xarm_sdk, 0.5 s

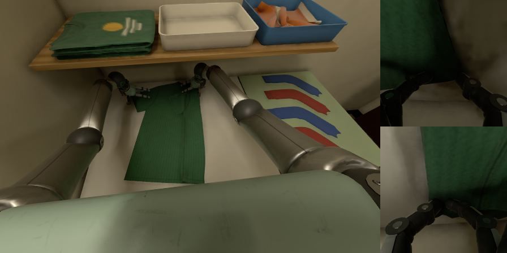R 806 -128 772, 43 0 -90, 0 100 0, 3, tips 0 -11 145, 23 101 131, 0 10 147, -23 103 129. L 788 291 768, 43 0 -90, 1 100 1, 31, tips 0 25 145, 23 -101 130, 0 -23 147, -23 -103 129. Base. Head -6 59. Camera 124 -7 1413, 51 -6 -86, -11 -99 0
right.set_servo_cartesian([805.8, -127.8, 772.3, 179.8, 25.7, 179.9])
right.set_gripper_position(22)
right.move_thumb(0.0, -11.1, 145.1)
right.move_index(23.0, 101.0, 130.7)
right.move_middle(0.0, 9.9, 146.8)
right.move_ring(-23.0, 102.7, 128.9)
left.set_servo_cartesian([787.9, 291.4, 768.3, 179.6, 25.7, 179.1])
left.set_gripper_position(209)
left.move_thumb(0.0, 25.4, 144.8)
left.move_index(23.0, -101.4, 130.3)
left.move_middle(0.0, -23.3, 146.5)
left.move_ring(-23.0, -102.5, 129.2)
base.move(0.0, 0.0, 0.0)
head.move(-6.3, 58.8)

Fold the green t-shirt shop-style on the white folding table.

right.set_servo_cartesian([807.4, -128.1, 768.0, 179.9, 25.7, 179.9])
right.set_gripper_position(27)
right.move_thumb(0.0, -12.1, 145.1)
right.move_index(23.0, 105.3, 125.4)
right.move_middle(0.0, 10.5, 146.9)
right.move_ring(-23.0, 102.7, 128.7)
left.set_servo_cartesian([789.5, 291.7, 764.0, 179.6, 25.6, 179.1])
left.set_gripper_position(214)
left.move_thumb(0.0, 25.5, 144.6)
left.move_index(23.0, -103.1, 129.5)
left.move_middle(0.0, -23.9, 146.5)
left.move_ring(-23.0, -102.4, 129.2)
base.move(0.1, 0.1, 0.0)
